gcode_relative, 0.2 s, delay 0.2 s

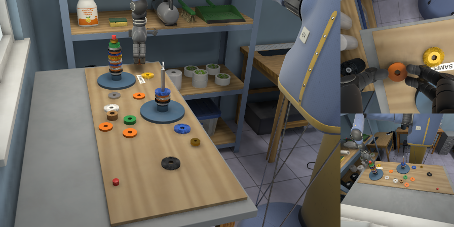R 683 -566 47, 1 0 -100, 5 100 0, 38, tips 0 -31 159, 15 29 160, -15 29 160. Base. Camera 732 974 668, -11 -85 -51, -99 12 2

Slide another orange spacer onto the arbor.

G91 G1 X-6.4 Y41.6 Z22.4 A-0.1 B0.2 C1.3 S23.5
M100 (thumb) 0.0 1.9 -0.9
M100 (index) 0.0 -1.1 -0.2
M100 (middle) 0.0 -1.1 -0.2
